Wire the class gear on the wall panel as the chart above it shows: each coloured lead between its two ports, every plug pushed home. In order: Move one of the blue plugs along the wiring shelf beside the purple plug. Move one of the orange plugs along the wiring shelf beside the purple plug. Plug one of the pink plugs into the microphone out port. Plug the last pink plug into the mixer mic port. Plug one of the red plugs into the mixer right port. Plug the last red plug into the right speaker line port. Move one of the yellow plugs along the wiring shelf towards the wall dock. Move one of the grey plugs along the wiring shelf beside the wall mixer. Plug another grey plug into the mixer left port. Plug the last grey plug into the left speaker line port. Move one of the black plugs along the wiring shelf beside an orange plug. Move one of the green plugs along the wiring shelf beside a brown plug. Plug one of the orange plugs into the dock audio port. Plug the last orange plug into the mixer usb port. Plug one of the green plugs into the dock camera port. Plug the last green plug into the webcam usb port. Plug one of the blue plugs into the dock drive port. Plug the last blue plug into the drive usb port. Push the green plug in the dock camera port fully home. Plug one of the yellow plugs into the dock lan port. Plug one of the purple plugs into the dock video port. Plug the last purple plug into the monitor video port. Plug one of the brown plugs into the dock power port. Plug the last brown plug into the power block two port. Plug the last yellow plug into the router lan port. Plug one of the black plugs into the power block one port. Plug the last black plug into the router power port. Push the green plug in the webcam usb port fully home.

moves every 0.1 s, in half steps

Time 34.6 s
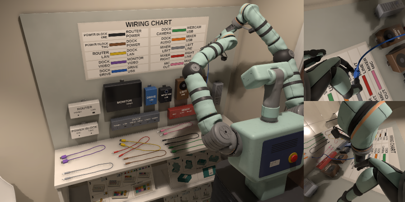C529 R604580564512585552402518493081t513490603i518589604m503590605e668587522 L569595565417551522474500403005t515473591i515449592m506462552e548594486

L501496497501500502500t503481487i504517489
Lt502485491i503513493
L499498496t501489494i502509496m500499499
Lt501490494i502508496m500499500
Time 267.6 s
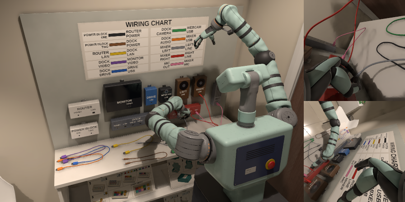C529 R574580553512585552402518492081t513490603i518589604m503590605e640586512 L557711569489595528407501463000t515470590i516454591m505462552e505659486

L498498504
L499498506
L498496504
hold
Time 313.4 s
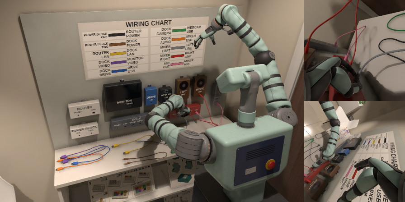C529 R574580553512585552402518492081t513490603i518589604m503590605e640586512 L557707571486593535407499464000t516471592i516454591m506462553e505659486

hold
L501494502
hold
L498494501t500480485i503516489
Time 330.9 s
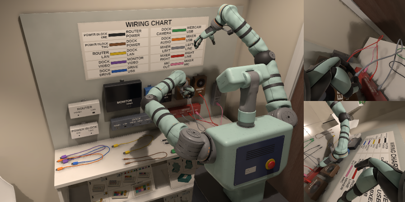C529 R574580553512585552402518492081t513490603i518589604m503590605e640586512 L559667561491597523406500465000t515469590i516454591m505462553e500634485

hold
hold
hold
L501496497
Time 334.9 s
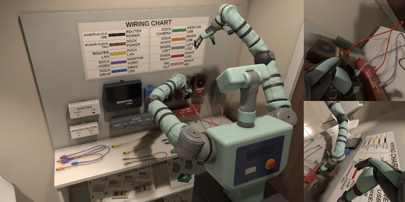C529 R574580553512585552402518492081t513490603i518589604m503590605e640586512 L558674570489597520418502443000t517470590i516454591m505462553e504636487

L498496501t499494497
L497496502
Lt499492496i502509495
Lt499490495i502510494
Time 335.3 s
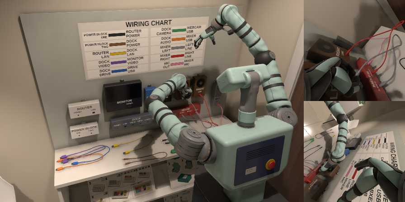C529 R574580553512585552402518492081t513490603i518589604m503590605e640586512 L558674570489597520418502443000t517470590i516454591m505462553e505636487

Lt499488494i503512492
Lt499486492i503513490
Lt499484491i503515489
Li504515488
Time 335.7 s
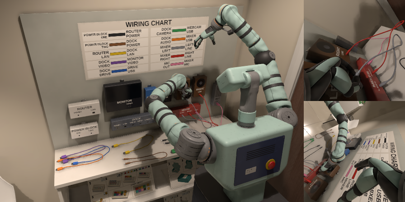C529 R574580553512585552402518492081t513490603i518589604m503590605e640586512 L558674570489597520418502443000t517470590i516454591m505462553e505636487

L501498497t499484490
L502498492500506500500
L503498486498514501500
L503498486496524501500t499487493i503513490
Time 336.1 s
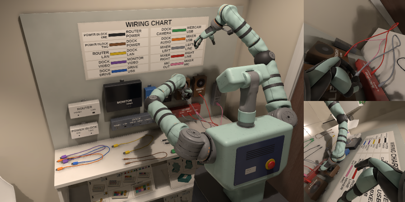C529 R574580554512585552402518492081t513490603i518589604m503590605e640586512 L558674569490597520414501449000t516469590i516454591m505462553e504636487

L499500488494532499500t499492496i502510494m500500499
L499500491494536499500t499494497i502508495
L500500493496530501500t499492496i502510493
L499500496498516501500t500489495i501512492
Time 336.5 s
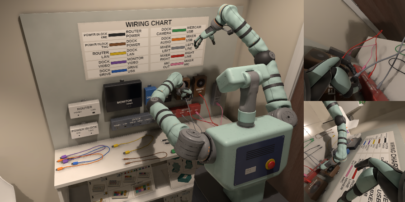C529 R574580553512585552402518492081t513490603i518589604m503590605e640586512 L558675567494598519404500471000t514470590i517454591m505462552e507640489

Lt501492497i500509494
Lt501494498i500508495m500500501
hold
hold
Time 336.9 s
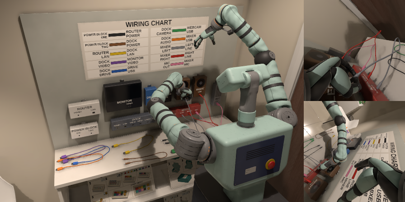C529 R574580553512585552402518492081t513490603i518589604m503590605e640586512 L558675567494598519404500471000t514470590i515454591m505462552e508640489

hold
hold
hold
hold
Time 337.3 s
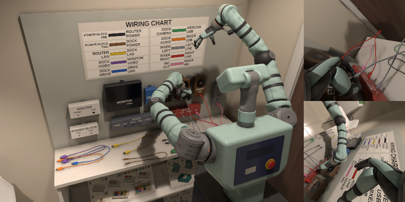C529 R574580553512585552402518492081t513490603i518589604m503590605e640586512 L558675568494598519404500471000t514470590i516454591m505462553e508640489

hold
hold
hold
hold
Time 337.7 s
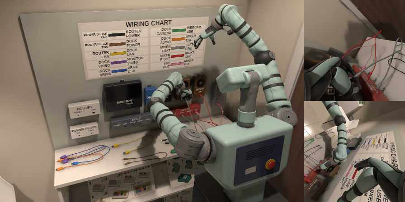C529 R574580553512585552402518492081t513490603i518589604m503590605e640586512 L558675568494598519404500471000t514470590i516454591m505462553e508640489

hold
hold
hold
L497498495
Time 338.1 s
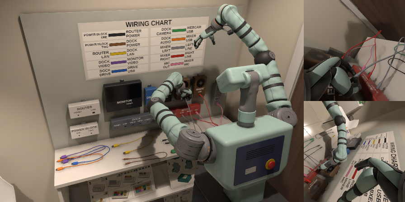C529 R574580553512585552402518492081t513490603i518589604m503590605e640586512 L558675568494598519404500471000t514470590i516454591m505462553e508640489

L491498494
L489498495
L492498496
hold
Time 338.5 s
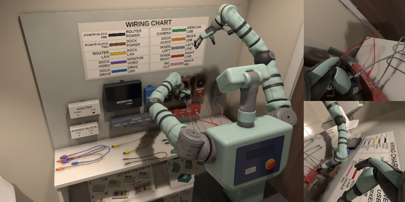C529 R574580553512585552402518492081t513490603i518589604m503590605e640586512 L555675567494598519404500471000t514470590i516454591m505462553e506641488

hold
hold
hold
hold
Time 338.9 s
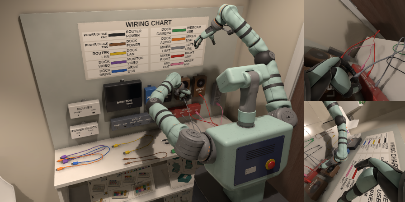C529 R574580553512585552402518492081t513490603i518589604m503590605e640586512 L556675567494598519404500471000t514470590i516454591m505462553e506641488

hold
L498498497
hold
hold
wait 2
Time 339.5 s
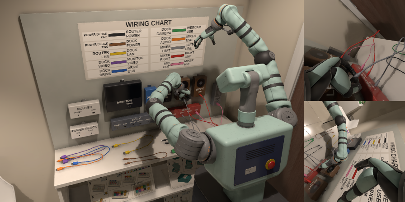C529 R574580553512585552402518492081t513490603i518589604m503590605e640586512 L555675567494598519404500471000t514470590i516454591m505462553e506641488

L500496500500502500500
hold
L501496502
L499496503
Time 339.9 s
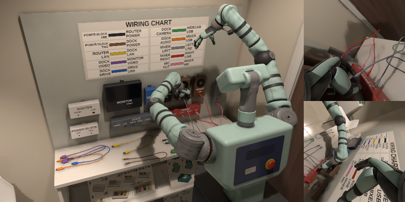C529 R574580553512585552402518492081t513490603i518589604m503590605e640586512 L555675568495598519404500472000t514470590i516454591m505462553e507641489

L498496501
L498496501
L502498496t502492497i502510493
hold
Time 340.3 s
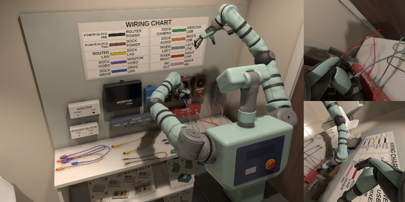C529 R574580553512585552402518492081t513490603i518589604m503590605e640586512 L555675568494598519404500472000t515470590i516454591m505462553e507641489

L501498497t501491496i502511492
hold
hold
hold
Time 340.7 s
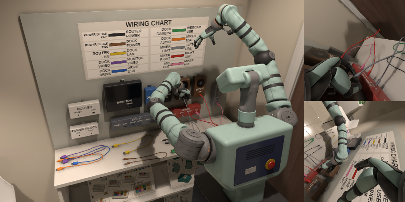C529 R574580553512585552402518492081t513490603i518589604m503590605e640586512 L555675568495598519404500472000t515470590i516454591m505462553e507641489

L501498494500498500500t501493498i501509494
L503498493503496501500
L504498495508492502500
L505500497509488503500t501492497
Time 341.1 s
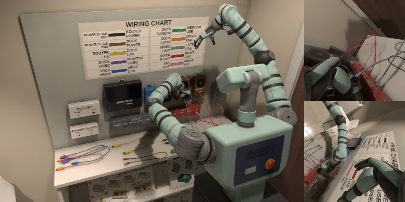C529 R574580553512585552402518492081t513490603i518589604m503590605e640586512 L555676568493597522405500467000t515470591i518454591m505462553e505641488

L503498498506490501500
hold
hold
hold
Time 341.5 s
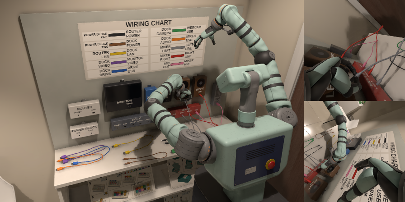C529 R574580553512585552402518492081t513490603i518589604m503590605e640586512 L556676568492597523407501464000t515470591i518454591m505462553e504641487

hold
L498496497
L495494496503500501500
hold
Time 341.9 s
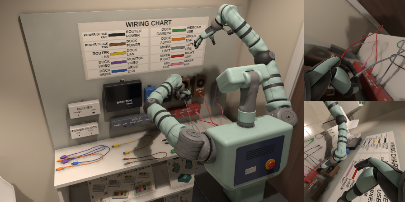C529 R574580553512585552402518492081t513490603i518589604m503590605e640586512 L555675568492597524407501464000t515470591i518454591m505462553e503641487

hold
hold
L499496496498498501500
L498494497
hold
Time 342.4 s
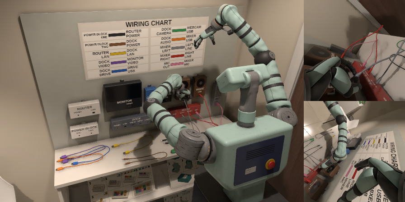C529 R574580553512585552402518492081t513490603i518589604m503590605e640586512 L555675568491597524407500464000t515470591i518454591m505462553e503640487

hold
hold
L502496496
L503496498500502500500
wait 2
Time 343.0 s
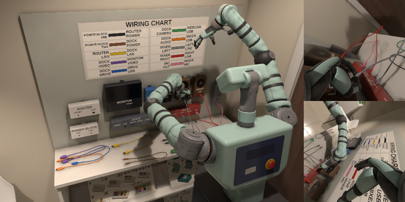C529 R574580553512585552402518492081t513490603i518589604m503590605e640586512 L555675568491597524407500465000t515470591i518454591m505462553e504640487

Lt502492497
hold
hold
hold
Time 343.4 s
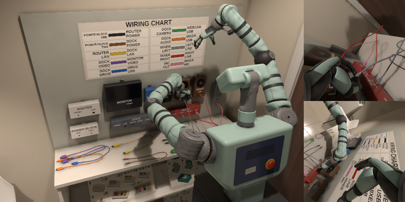C529 R574580553512585552402518492081t513490603i518589604m503590605e640586512 L555675568491597524407500465000t516470591i518454591m505462553e504640487

L502498499502498499500
L500496500
L498496501
hold
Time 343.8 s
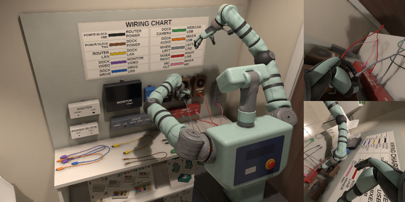C529 R574580553512585552402518492081t513490603i518589604m503590605e640586512 L555675568492597524407501464000t516470591i518454591m505462553e504640487

L500496500
hold
hold
Lt502490496i500511492
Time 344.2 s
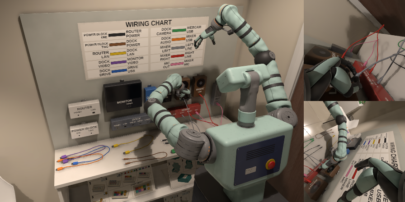C529 R574580553512585552402518492081t513490603i518589604m503590605e640586512 L555675569492597524407501464000t516470591i518454592m505462553e504640487

Lt502492496i500510493
Lt502492497
Lt502491496i501511492
L499496498t502489495i502513491
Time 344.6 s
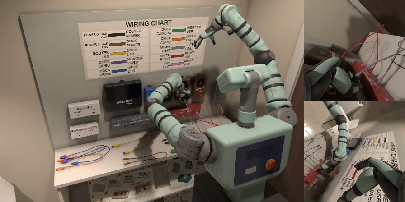C529 R574580553512585552402518492081t513490603i518589604m503590605e640586512 L555675569492597524407501464000t516470591i516454592m505462553e504640487

Lt503487493i503514489
Lt502486493i503515489
Lt503484491i504516487
Lt503483490i505517486
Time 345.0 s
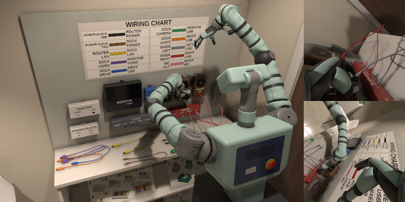C529 R574580553512585552402518492081t513490603i518589604m503590605e640586512 L555675569491597524407501464000t516469590i516453592m505462553e504640487

hold
hold
hold
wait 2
Lt502486493i504516488
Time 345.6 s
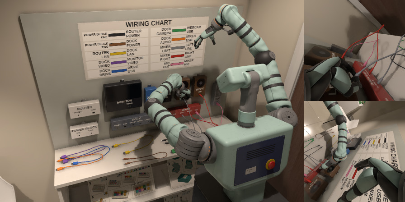C529 R574580553512585552402518492081t513490603i518589604m503590605e640586512 L555675569491597524407501464000t516469590i515453592m505462553e504640487

L499492496503500501500t501489495i503513490
L499490496506500501500t502491496i503512491
L501490497506500501500t501493497i502511492
L501490497504500502500t501494498i502510493
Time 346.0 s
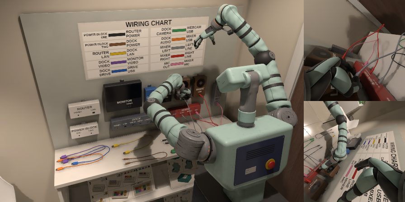C529 R574580553512585552402518492081t513490603i518589604m503590605e640586512 L555674569491596527407501464000t516470591i516453592m505462553e503640487

L501490497504500502500i502509493
L501490497504500502500t500495498i500508494
L502490499505500504500
L502492499
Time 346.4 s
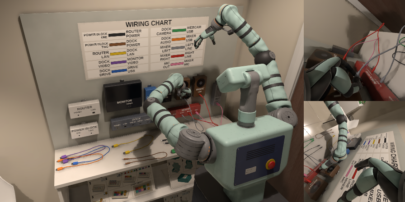C529 R574580553512585552402518492081t513490603i518589604m503590605e640586512 L556673569489595530407500464000t516470591i515453592m505462553e503639487

L501494497503500501500i502508495
hold
Lt500495498i501507496
Lt499496498i500504497
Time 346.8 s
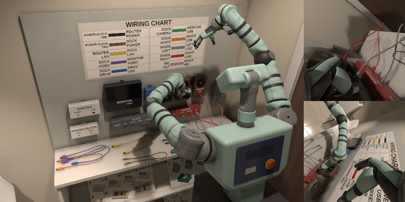C529 R574580553512585552402518492081t513490603i518589604m503590605e640586512 L556672569489595531407500465000t516471591i516453592m505462553e503639486

Lt499497498i500503498m500501501
Lm500501502
hold
Lt500494498i501506497m500500502
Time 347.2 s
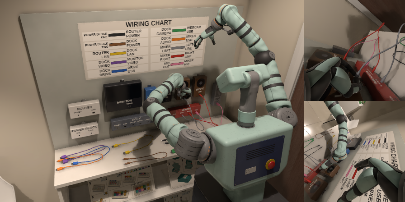C529 R574580553512585552402518492081t513490603i518589604m503590605e640586512 L556672569489594531407500465000t515471591i515453592m505463554e503639486

Lt501491496i502508495m500500501
Li502509494m500500499
L501494497
L501494497t500491495m500499498
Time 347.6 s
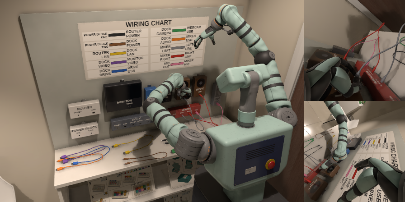C529 R574580553512585552402518492081t513490603i518589604m503590605e640586512 L555672569489595531407500464000t516470591i517453591m505463554e503639486

L499498498i501509495
hold
hold
L502498499
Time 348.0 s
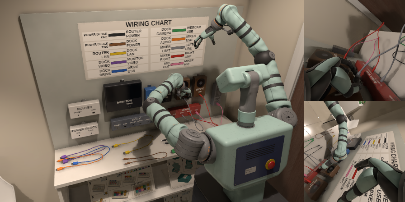C529 R574580553512585552402518492081t513490603i518589604m503590605e640586512 L555672569489594531407500464000t516471591i519454592m505462553e503639486

L504498499t500488494i499510494
L504496499t500486492i499512492
L503494501t501484491i500513491
L497494499t502483489i503515489
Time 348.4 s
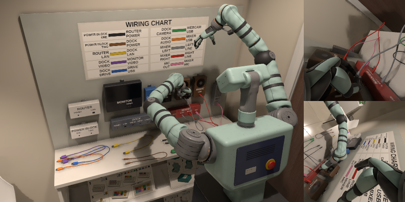C529 R574580553512585552402518492081t513490603i518589604m503590605e640586512 L556672569489595531407500464000t516471592i516454592m505462553e503639487

L494496499t502481488i503516488
Lt502480487i503517487
L499498498i504517487
L500498500
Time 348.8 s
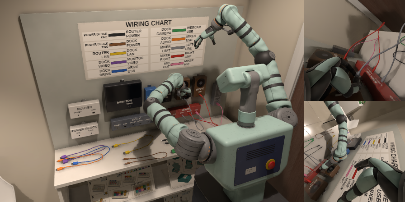C529 R574580553512585552402518492081t513490603i518589604m503590605e640586512 L555672569489595531406500465000t516471592i516454592m505462553e503639487

hold
hold
hold
hold
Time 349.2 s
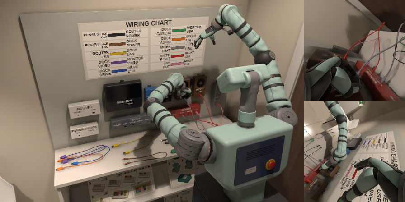C529 R574580553512585552402518492081t513490603i518589604m503590605e640586512 L556672569489595531406500465000t516471592i516454592m505462553e503639487

hold
hold
L499496498
L499496496
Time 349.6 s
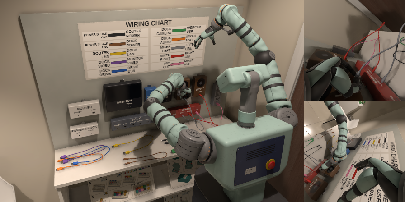C529 R574580553512585552402518492081t513490603i518589604m503590605e640586512 L556672569489594531406500465000t516471592i516454592m505462553e503639487

L499494496
L501494497t501483489i503515490
L499496498i503514490
L498498497t501482488i503516489
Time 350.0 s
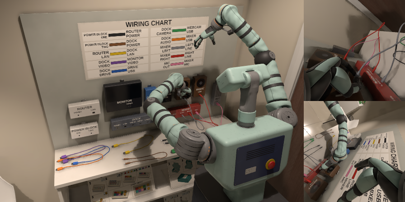C529 R574580553512585552402518492081t513490603i518589604m503590605e640586512 L555672569489594531407500465000t516471592i516454592m505462553e503639487

L499498498t502480486i504517487
L500500500t502481487
L500498500
L501496502t502480486
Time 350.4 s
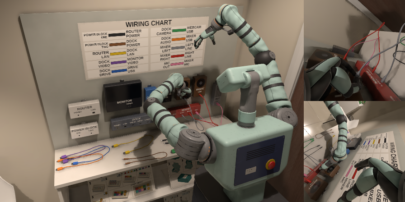C529 R574580553512585552402518492081t513490603i518589604m503590605e640586512 L556672569489594531406500465000t516471592i516454592m505462553e503639487

L500494500
L497494499
L494496499
hold
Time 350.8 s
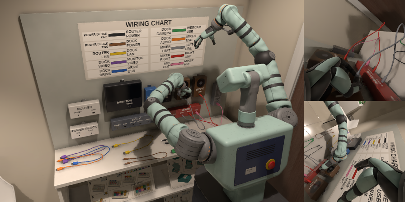C529 R574580553512585552402518492081t513490603i518589604m503590605e640586512 L556672570489594531406500465000t516471592i516454592m505462553e503639487

hold
hold
L497498499
hold
hold
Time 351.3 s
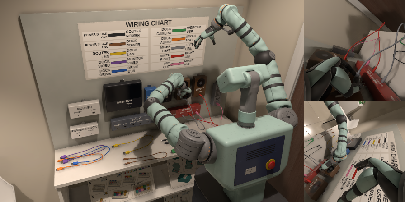C529 R574580553512585552402518492081t513490603i518589604m503590605e640586512 L556672570489594531406500465000t516471592i516454592m505462553e503639487

Lt501479485i504518486
L496498501t501478484i504519485
hold
L496498501i504519485
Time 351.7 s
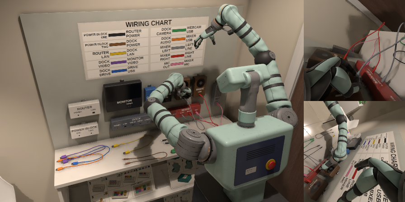C529 R574580553512585552402518492081t513490603i518589604m503590605e640586512 L555672570489594531406500465000t516470592i516454592m505462553e503639487

L495498503
L495498503
L495498503
hold
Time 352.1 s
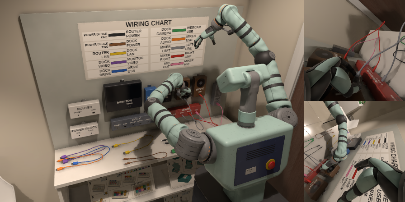C529 R574580553512585552402518492081t513490603i518589604m503590605e640586512 L555672570489594531406500465000t516470592i516454592m505462553e504640487

hold
hold
hold
L498498497t501484490i503514491
L501498494t500496498i500504498
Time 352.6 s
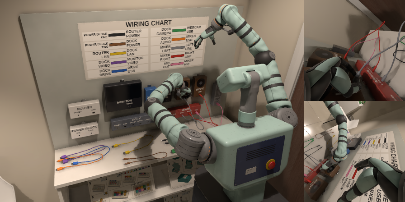C529 R574580553512585552402518492081t513490603i518589604m503590605e640586512 L555672570489594531406500465000t516470592i516454592m505462553e504640487

L501496494t500501500i500499500
L501496494t500502500
L502498489t500503500i500498500
L504498485t501503500i500497500
